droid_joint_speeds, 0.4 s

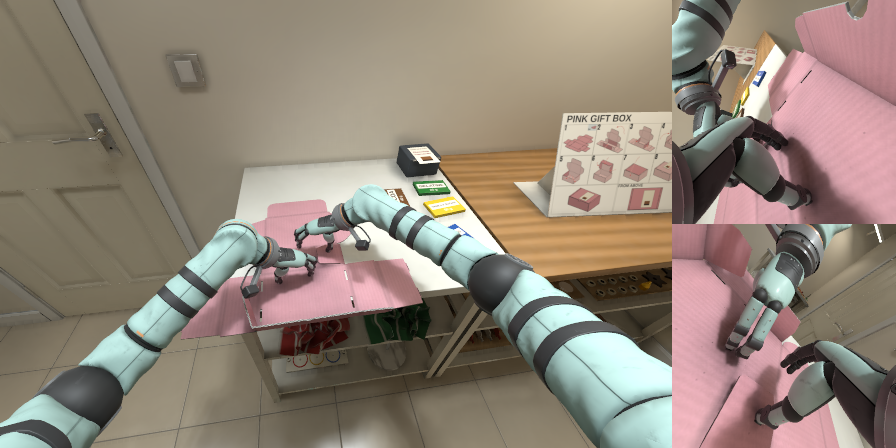R joints 63 26 -49 56 110 -60 -43, 604 -30 890, 15 16 -97, 20 96 19, 61, tips 13 3 105, 18 77 105, 4 77 105. L joints 46 21 -34 84 77 -79 -14, 526 21 875, 17 1 -98, -24 97 -3, 62, tips 11 0 104, 17 -73 106, 3 -76 105. Torso joints 277. Base. Head -8 38. Camera 122 -12 1412, 73 -11 -68, -14 -99 1

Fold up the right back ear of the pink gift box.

[0.16, -0.08, 0.05, -0.29, 0.28, -0.43, -0.17, 0.92, 0.002, 0.039, -0.011, -0.001, -0.033, -0.006, 0.000, -0.025, -0.002, 0.00, 0.00, 0.00, 0.00, 0.00, 0.00, 0.00, 0.24, 0.000, 0.000, 0.000, 0.000, 0.000, 0.000, 0.000, 0.000, 0.000, 0.000, 0.000, 0.000, 0.000, 0.00, 0.00]
